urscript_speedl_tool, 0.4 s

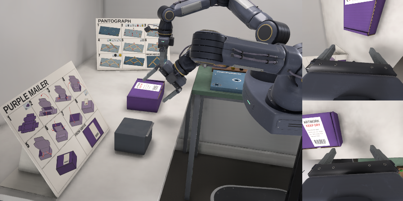R 81 526 1612, -1 100 0, 17 1 99, 110. L 40 549 1298, -68 72 12, 71 70 -12, 110. Base. Camera 677, 2 42 91, 100 -4 0

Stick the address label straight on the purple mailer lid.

speedl(in_tool([0.000, 0.002, -0.004, 0.00, 0.00, 0.00]), a=5) # right
rq_move(0) # right
speedl(in_tool([0.000, 0.000, 0.000, 0.00, 0.00, 0.00]), a=5) # left
rq_move(0) # left
set_base([0.000, 0.000, 0.000])
